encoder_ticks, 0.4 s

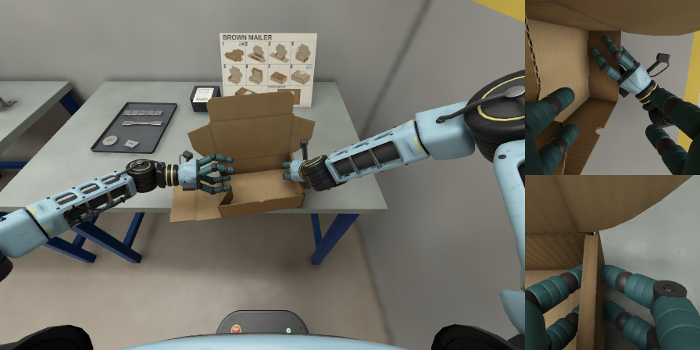R joints 106 21 -144 102 -149 39 26, 576 -118 890, 67 10 -73, 15 -99 0, 3, tips 18 -22 129, 19 -4 126, -19 -3 127, -19 -23 130. L joints 46 57 -71 92 -24 43 -102, 493 99 963, 19 -95 -23, 5 -22 97, 63, tips 19 39 131, 19 -40 131, -19 -39 131, -19 39 131. Torso joints 740. Base. Head 0 52. Camera 125 -2 1433, 61 0 -79, 0 -100 0
3255,2284,412,3203,351,2497,2341,3,18,-22,129,19,-4,126,-19,-3,127,-19,-23,130,2574,2698,1238,3093,1777,2532,888,63,19,39,131,19,-40,131,-19,-39,131,-19,39,131,740,0,0,2048,2047,2640

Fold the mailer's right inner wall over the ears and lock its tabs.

3264,2277,411,3197,388,2482,2319,0,18,-1,121,19,-28,107,-19,-28,105,-19,-5,124,2569,2690,1240,3074,1780,2544,875,77,19,39,131,19,-53,129,-19,-59,128,-19,40,131,739,0,0,2048,2048,2640
